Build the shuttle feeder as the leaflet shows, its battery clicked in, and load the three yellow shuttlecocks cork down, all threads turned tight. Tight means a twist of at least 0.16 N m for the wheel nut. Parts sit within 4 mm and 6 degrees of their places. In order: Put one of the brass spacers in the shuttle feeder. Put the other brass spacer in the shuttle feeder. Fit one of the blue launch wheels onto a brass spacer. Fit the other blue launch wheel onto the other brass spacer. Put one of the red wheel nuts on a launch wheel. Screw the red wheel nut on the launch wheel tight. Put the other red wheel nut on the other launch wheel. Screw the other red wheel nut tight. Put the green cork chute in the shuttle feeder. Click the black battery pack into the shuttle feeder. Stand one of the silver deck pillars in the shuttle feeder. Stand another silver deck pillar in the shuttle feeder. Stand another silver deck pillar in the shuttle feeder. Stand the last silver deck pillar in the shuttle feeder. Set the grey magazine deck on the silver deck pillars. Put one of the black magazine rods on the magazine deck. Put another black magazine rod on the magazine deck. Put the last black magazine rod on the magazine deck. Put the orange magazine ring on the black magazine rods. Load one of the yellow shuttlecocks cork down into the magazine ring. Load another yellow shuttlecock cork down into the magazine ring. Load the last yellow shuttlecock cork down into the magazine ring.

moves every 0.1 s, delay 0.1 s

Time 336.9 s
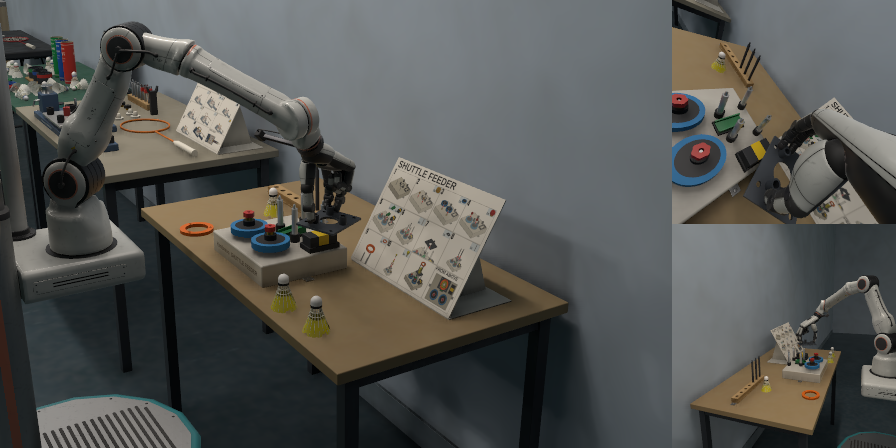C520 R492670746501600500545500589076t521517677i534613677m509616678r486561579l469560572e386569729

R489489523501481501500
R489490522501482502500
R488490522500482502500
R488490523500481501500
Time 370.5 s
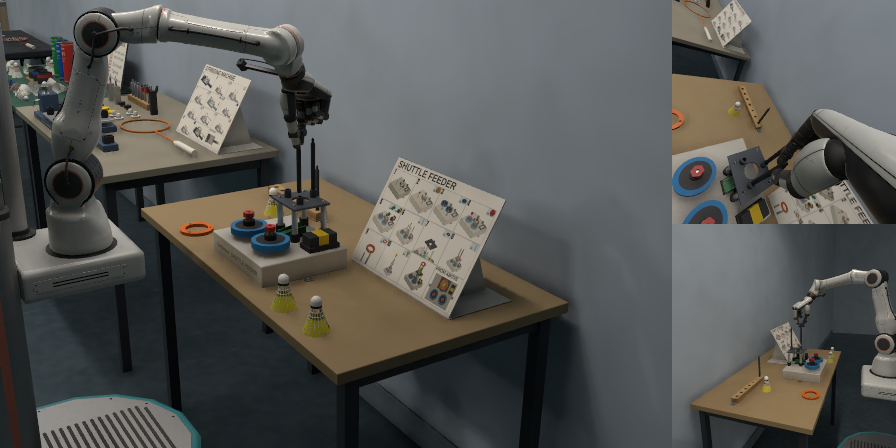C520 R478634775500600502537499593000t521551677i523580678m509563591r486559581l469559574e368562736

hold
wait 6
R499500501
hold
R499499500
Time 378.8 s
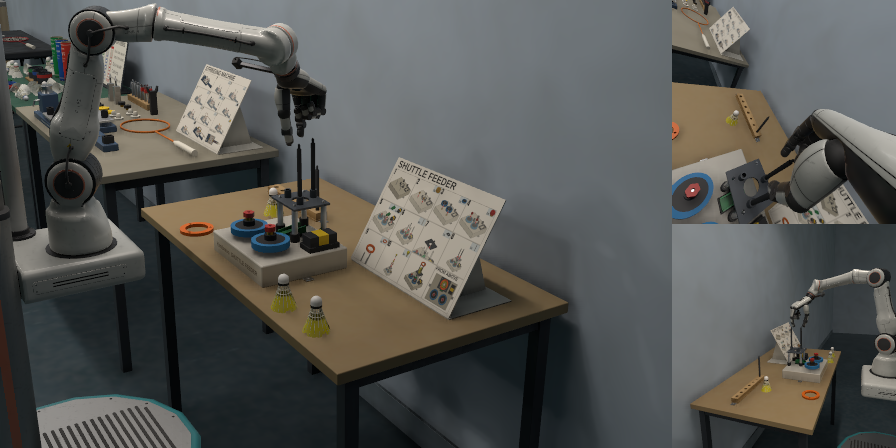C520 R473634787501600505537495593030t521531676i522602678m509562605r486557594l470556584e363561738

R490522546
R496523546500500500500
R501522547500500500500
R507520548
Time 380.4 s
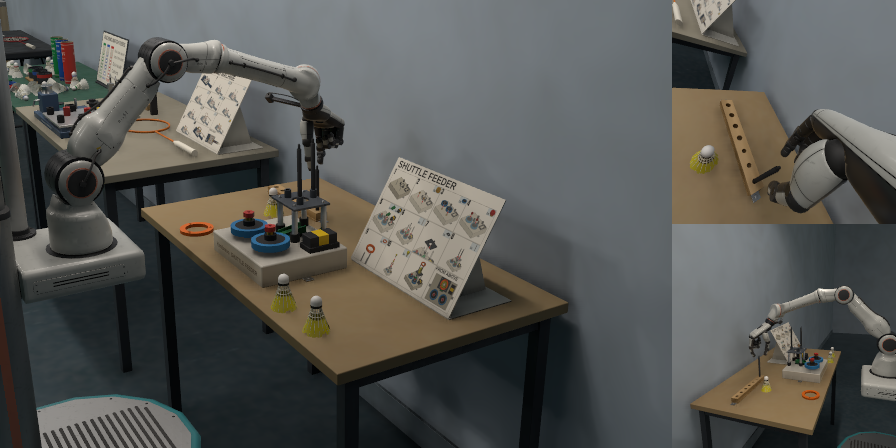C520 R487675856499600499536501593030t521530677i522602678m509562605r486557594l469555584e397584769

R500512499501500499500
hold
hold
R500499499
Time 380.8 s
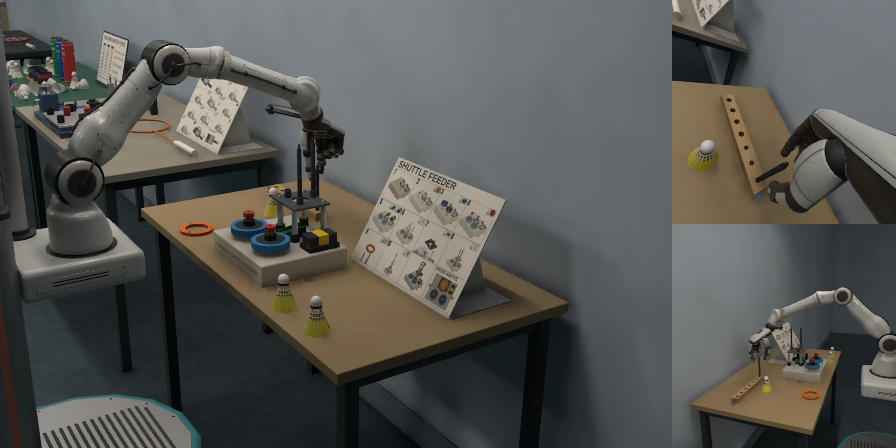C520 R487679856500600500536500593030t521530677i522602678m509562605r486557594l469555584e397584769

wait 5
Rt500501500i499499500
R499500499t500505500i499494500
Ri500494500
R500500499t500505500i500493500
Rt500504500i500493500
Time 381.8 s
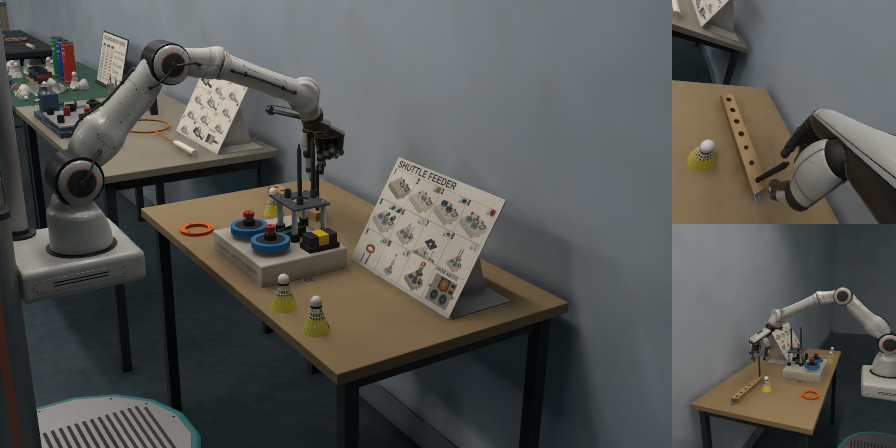C520 R487680856500600500536500593023t521535676i521597678m509562605r486557594l469555584e397585769

Rt500504500i500494500
Rt500504500i500493499
Rt500504500i501493500
Rt500504500i501494500
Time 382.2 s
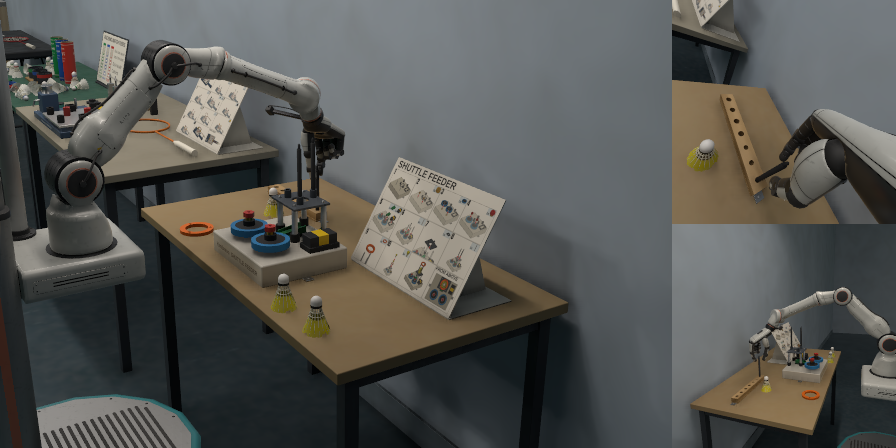C520 R487680856500600500536500593016t521539677i522591678m509562605r486557594l469555584e397585769

Rt500504500i501495500
Rt500504500i500494500
Rt500505500i500494500
Rt500505500i500494500
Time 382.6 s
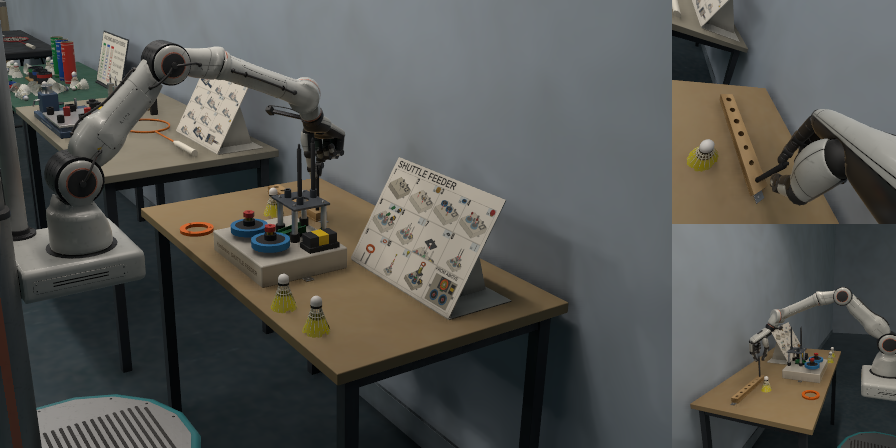C520 R487680856500600500536500593006t522544677i523582679m509562605r486557594l469555584e397585769

Rt500505500i501494500
Rt500505500i501494500
Rt500502499i501497498
Rt500506498i501493497m500500497r500501497l501501498
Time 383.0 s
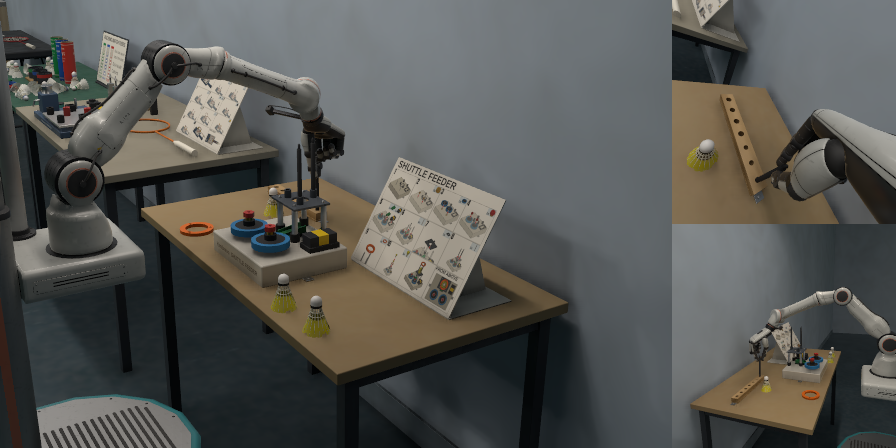C520 R487680856500600500536500593000t522548677i523578680m509562605r486557594l469555584e397585769

Rm500499495r500500496l501501496
Rt501508498i501493498r500500496
Rm500500495r500500496l501501496
Rm500500495r500500496l501501497
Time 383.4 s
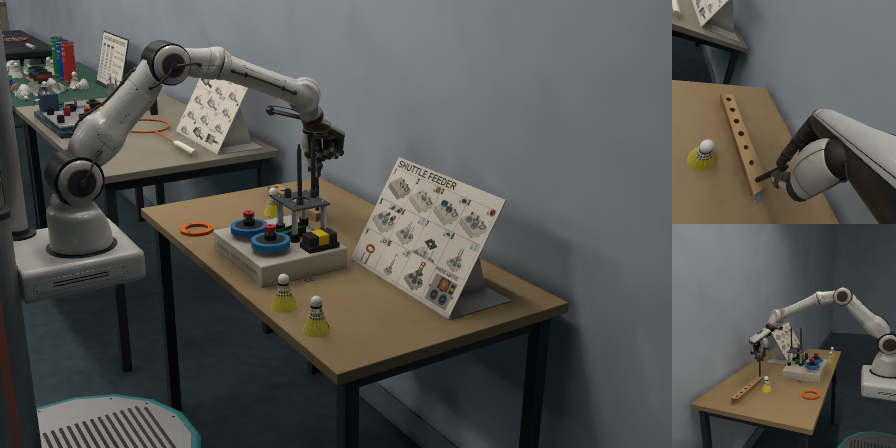C520 R487680856500600500536500593000t521549676i523577678m509561601r486557590l470556581e397585769

Rr500500496l500501497
Rt501506499m500500496r499501496l500500497
Rm500501496r499501496l500501497
hold
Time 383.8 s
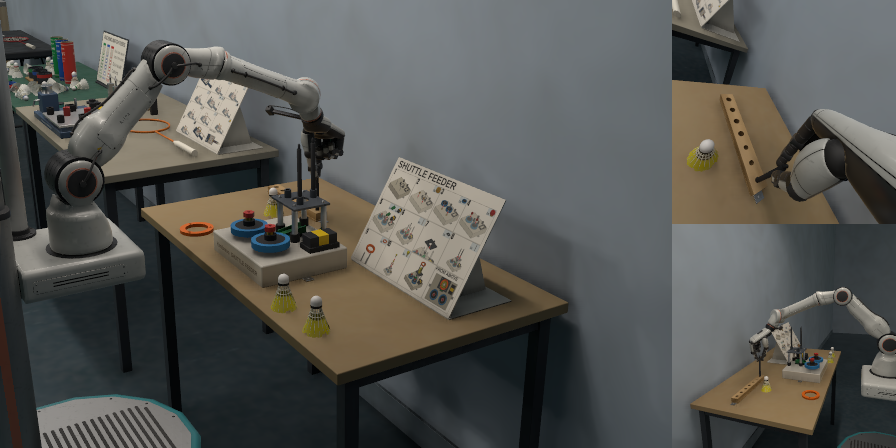C520 R487680856500600500536500593000t521549677i523577679m509562595r486558585l470558576e397585769

R499497498t501507498m500501497r500502498l500501498
R499494498
R500489499
R500484499
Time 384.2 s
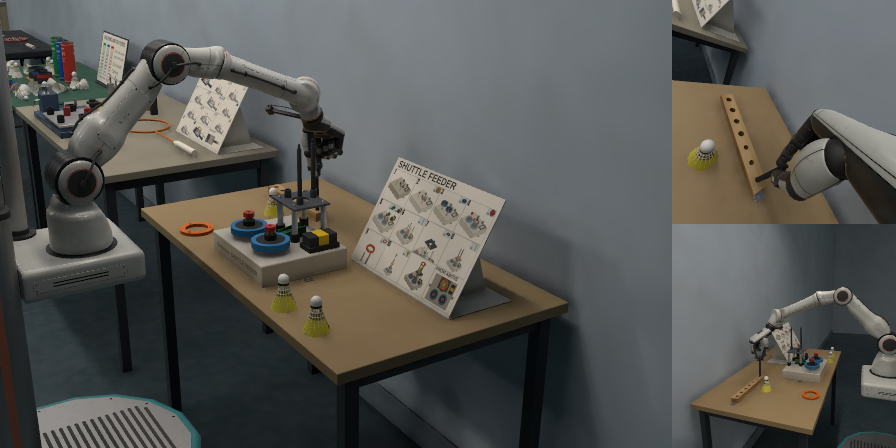C520 R487679856500600500536500593000t522549677i523577679m509563591r486559582l469559574e397584768

R499479498
R498475495
R497471489
R495469481
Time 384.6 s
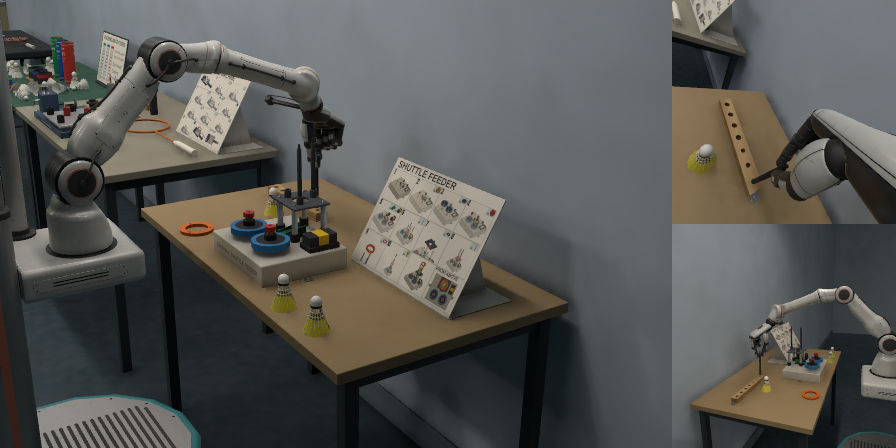C520 R487671855500600500536500593000t522549677i523577679m509563591r486559582l469559574e395582767

R492467473
R490467466
R489467461
R489469458
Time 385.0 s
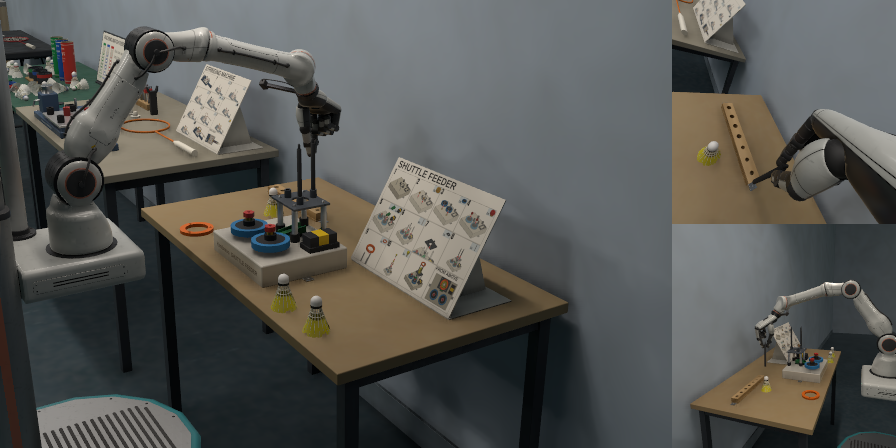C520 R483656842501600501536499593000t522549677i523577679m509563591r486559582l469559574e386572757

R488471457
R487472456
R487472455
R487473456500500501500
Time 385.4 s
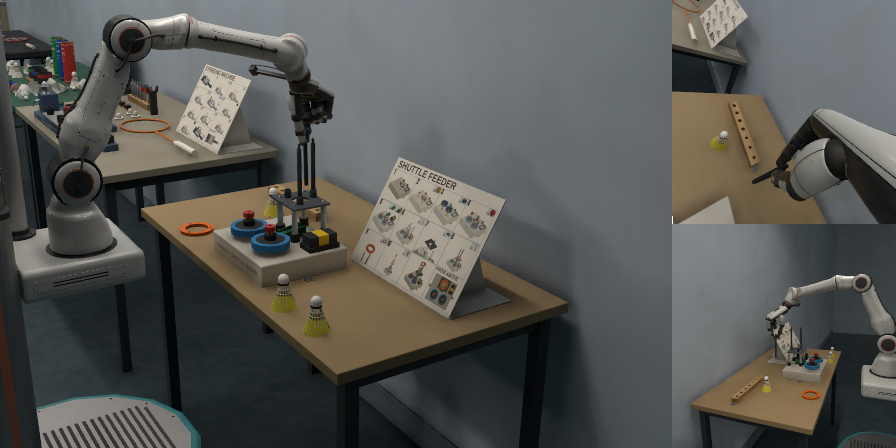C520 R479643824501600501537498593000t522549677i523577679m509563591r486559582l469559574e375565748

R488474456
R487475454
R487480455
R488485456
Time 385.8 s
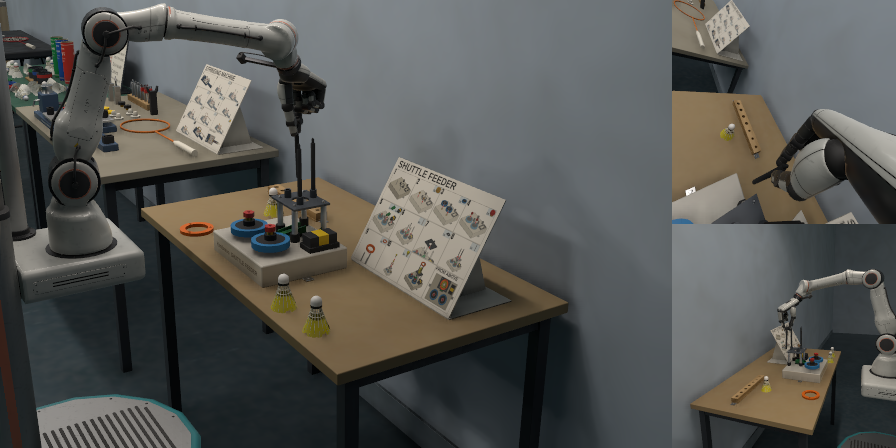C520 R474634807502600502537497593000t522549677i523577679m509563591r486559582l469559574e368562742

R490495464
R492505473
R495510484
R498510493
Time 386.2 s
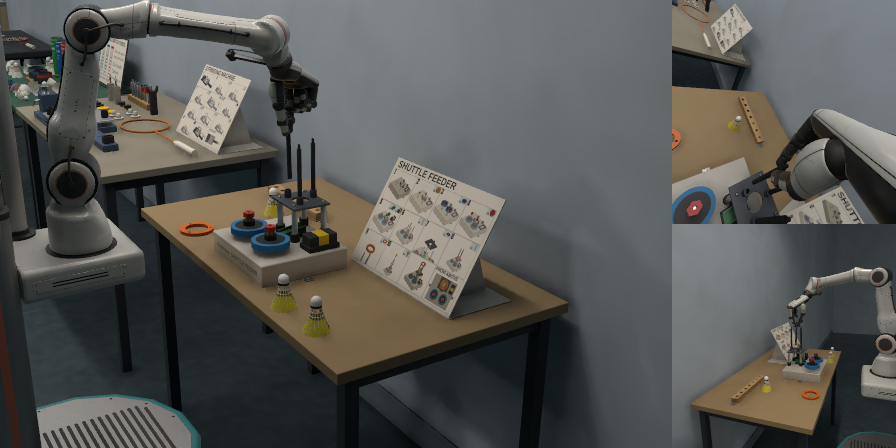C520 R470632791501600502537497593000t522549677i523577679m509563591r486559582l469559574e360560738

R499508498
hold
hold
hold
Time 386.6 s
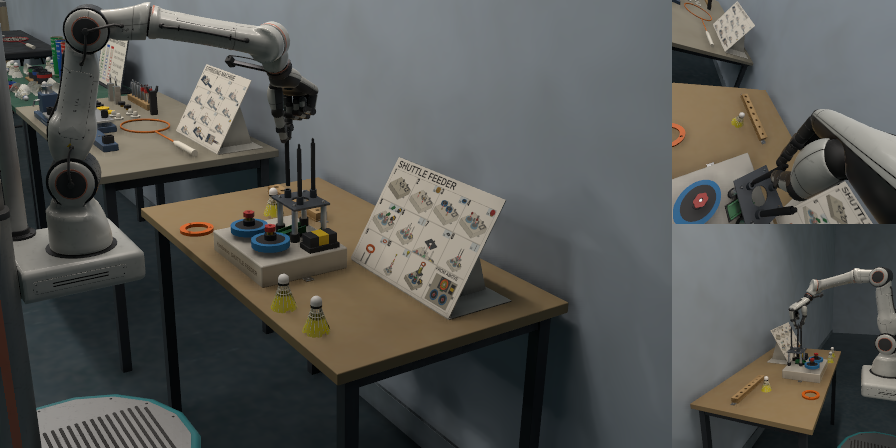C520 R469634790500600501537499593000t522549677i523577679m509563591r486559582l469559574e361560738

hold
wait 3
R500500499499500500500
R500501499
R500501500498500500500
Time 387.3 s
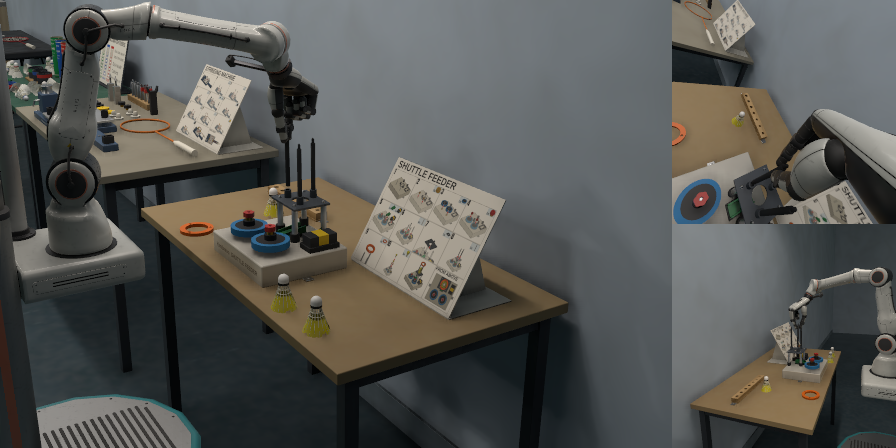C520 R470635790500600500537500593000t522549677i523577679m509563591r486559582l469559574e361560738

R499501500498500500500t502506499r499501499
hold
hold
hold
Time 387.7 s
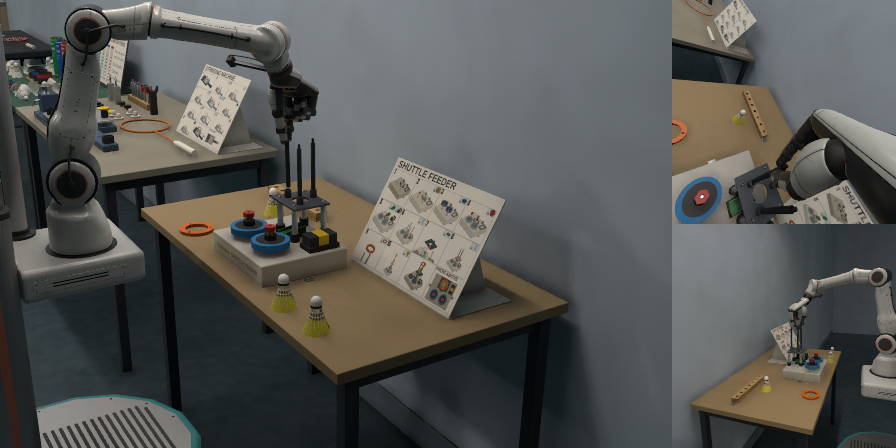C520 R470635790500600499537501593000t523549677i523577679m509563591r485560582l469559574e361560738

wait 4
R499500499
R499501498
R499502497
R499502497
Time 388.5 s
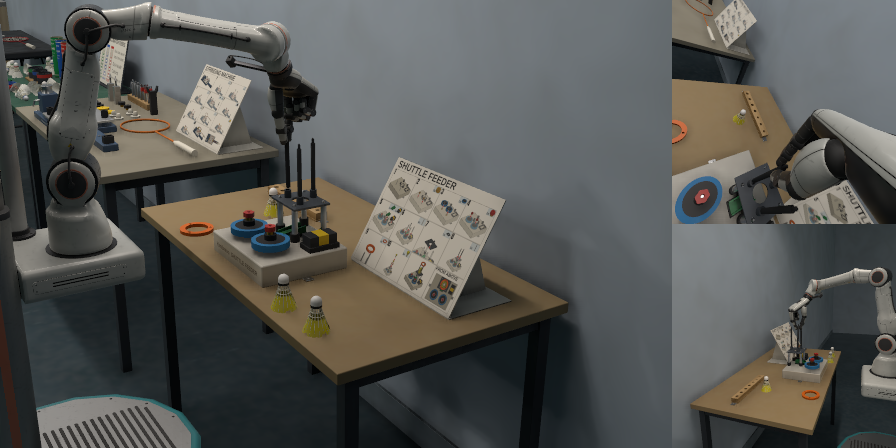C520 R469636790500600499536501593000t523549677i523577679m509563591r485560582l469559574e361560738

R499503499
R499505500
R499505500
R499505499
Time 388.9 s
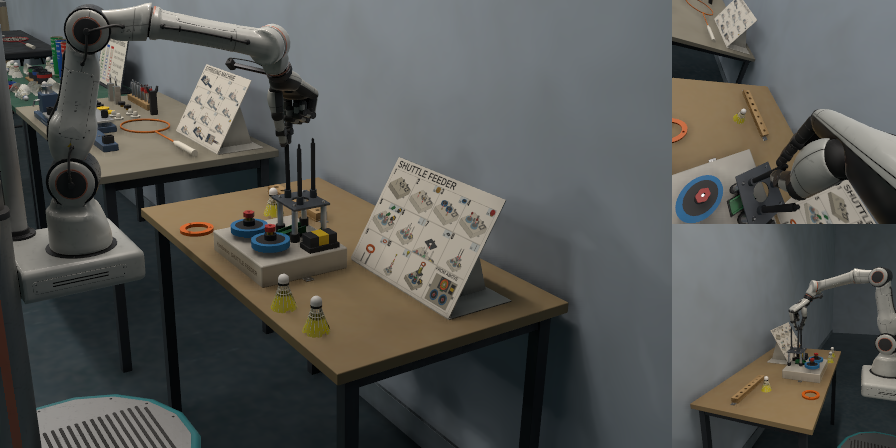C520 R469637789500600499537501593000t523549677i523577678m509563591r485560582l469559574e361560738

hold
hold
hold
R500500499
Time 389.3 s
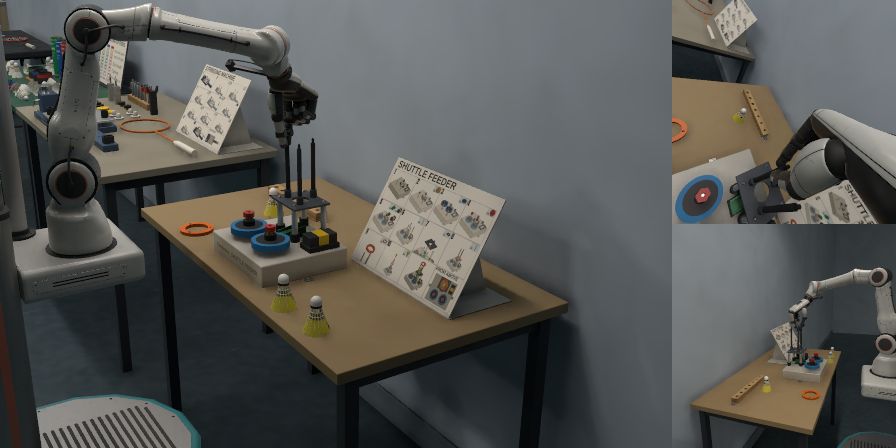C520 R469638789500600499537501593000t523548677i523576678m509563591r485560582l469559574e361560738

R500498499
R499496499
R499495500t500508497
R499495500
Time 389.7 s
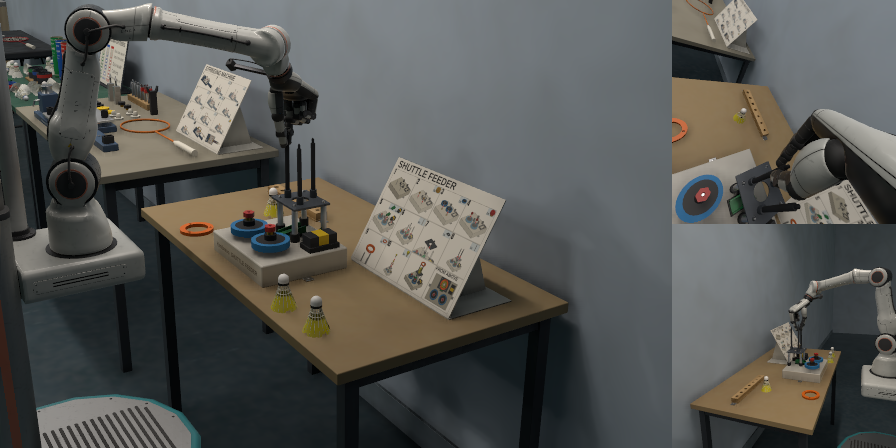C520 R469637789500600499536501593000t523548677i523577678m509563591r485560582l469559574e361560738

hold
hold
hold
hold
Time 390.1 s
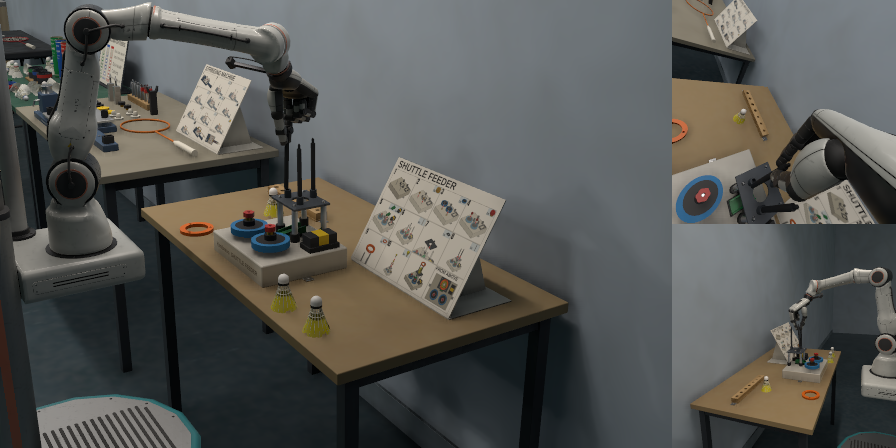C520 R469636789500600499536501593000t523549676i523577678m509563591r485560582l469559574e361560738

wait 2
R499499500501500500500
R499499500503500499500
R499499501504500498500
R499499501504500498500
hold
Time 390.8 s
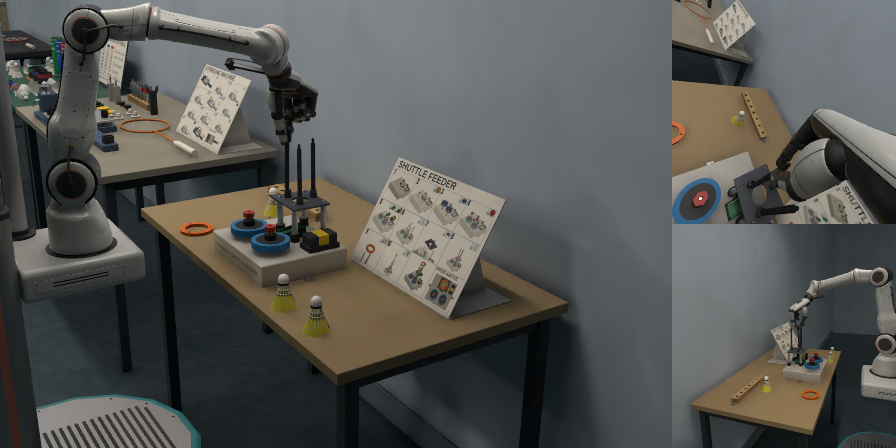C520 R469636790502600503536497593000t523549676i523577678m509563591r485560582l469559574e360560738

hold
R499499499
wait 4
Rt500506499
hold
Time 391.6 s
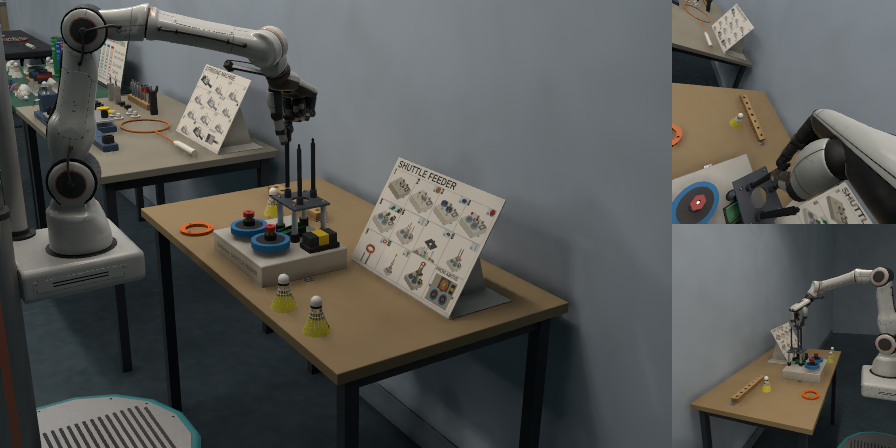C520 R469636790502600504536495593000t523549676i523577678m509563591r485560582l469559574e360560737

R499500500
hold
R499499500
hold
hold
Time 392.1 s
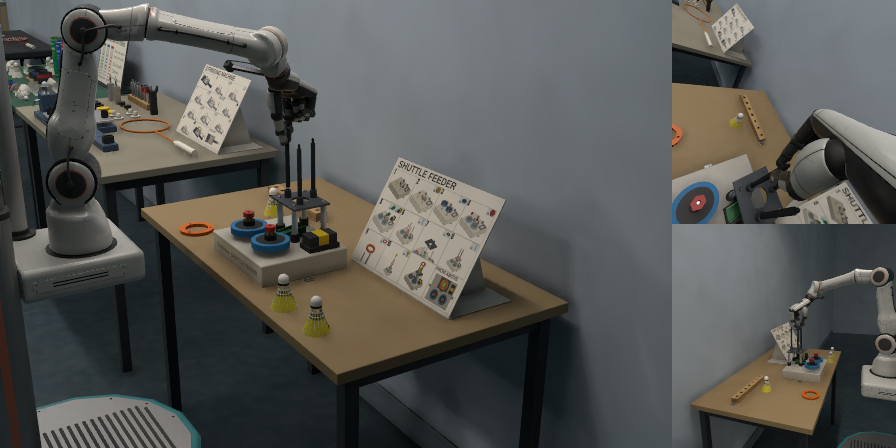C520 R469636790502600504536495593000t522549677i523577678m509563591r485560582l469559574e360560737

R499500499
R499501499
R499502499
R499502499
R499504499
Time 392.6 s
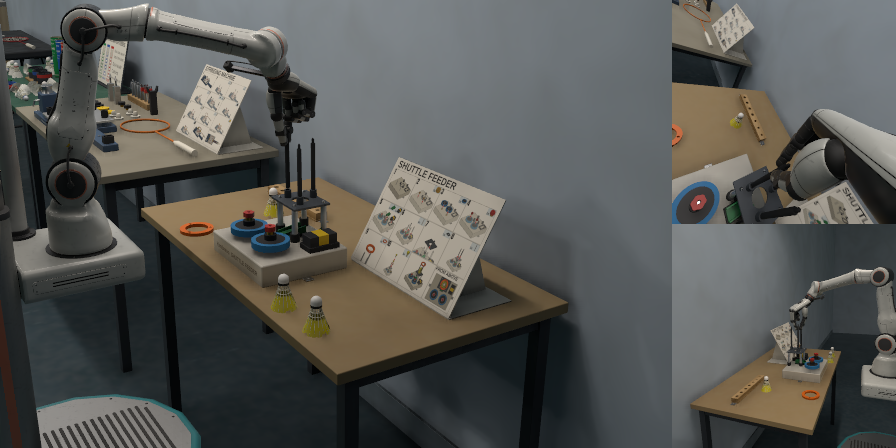C520 R469637790502600504536496593000t522549677i523577678m509563591r485560582l469559574e360560737

R499505499
R499504499
R499502499
hold
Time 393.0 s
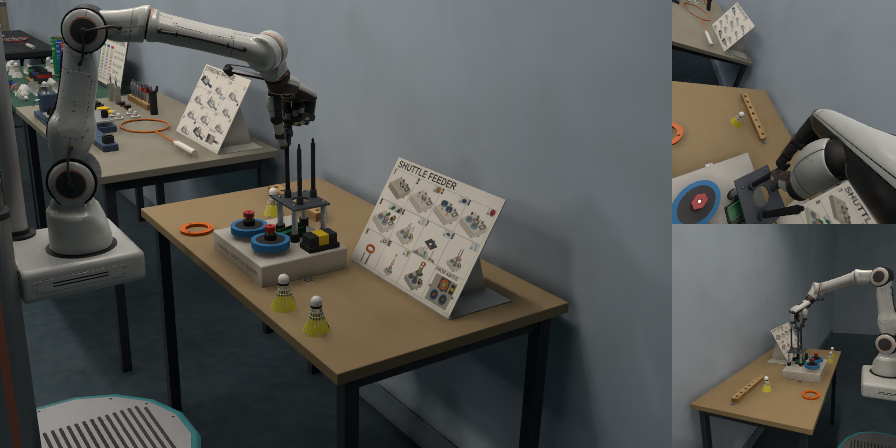C520 R469639790502600504536496593000t522549677i523577678m509563591r485560582l469559574e360560737

hold
hold
R500502501
R500505501
R499509501499500500500
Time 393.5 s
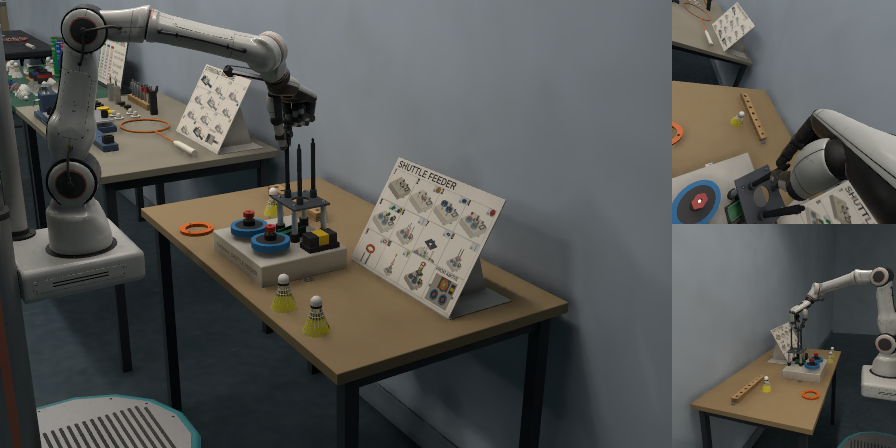C520 R469640790502600504536495593000t522549677i523577678m509563591r485560582l469559574e360560738

R499509501
R499507500
R500504499
hold
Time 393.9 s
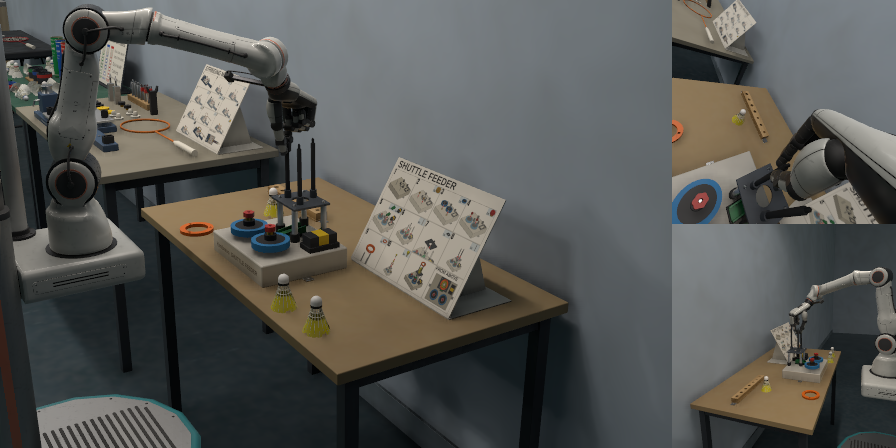C520 R469643790502600503537496593000t522549677i523577678m509563591r485560582l469559574e361560738

hold
R499500500t500505499i501496499
Rt500502500i500499500
Rt500499500i500501500
R500500499t500498500
Rt500498500i500502500
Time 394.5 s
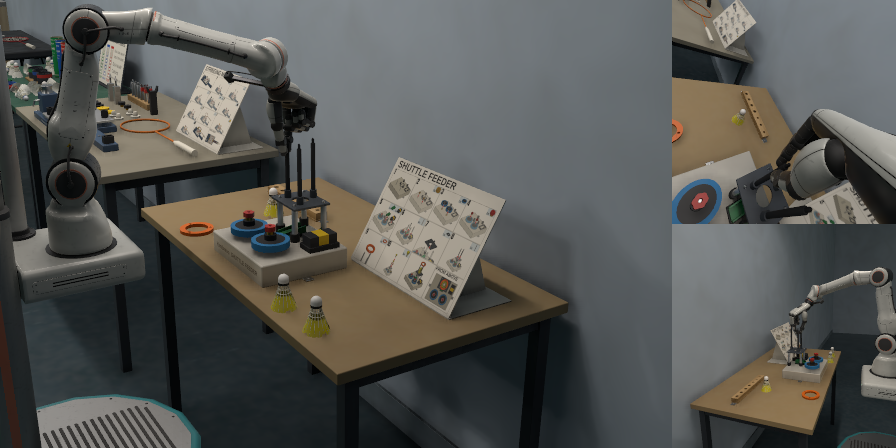C520 R469643790502600503536496593001t522548677i523578679m509563591r485560582l469559574e361560738

Rt500498500i499503500
Rt500495500i499507500m500500502r500499502l500499502
Rt500490500i498514500m500500503r500500504l501498505
Ri499514500m500499510r500500506l500499505
